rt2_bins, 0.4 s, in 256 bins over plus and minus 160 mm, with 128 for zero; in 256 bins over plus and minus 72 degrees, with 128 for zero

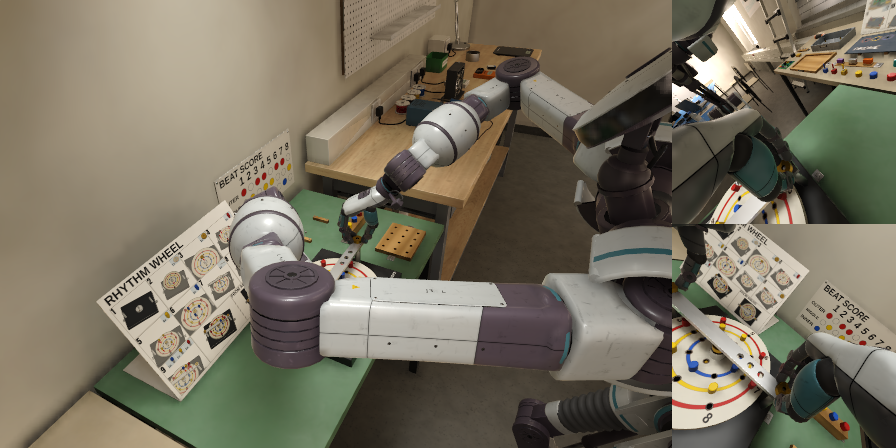R 673 -156 133, 0 -1 -100, 98 20 0, 17, tips 22 43 153, 34 81 155, 8 78 154. L 682 147 135, 1 0 -100, 96 -28 1, 17, tips 22 -40 152, 33 -77 154, 10 -79 154. Base. Camera 246 748 923, 39 -70 -60, -89 -46 -4

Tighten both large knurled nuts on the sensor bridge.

0 127 128 127 128 128 98 255 128 131 126 128 126 127 128 127 127 128 128 128 128 128 128 251 128 128 128 128 128 128 128 128 128 128 128 128
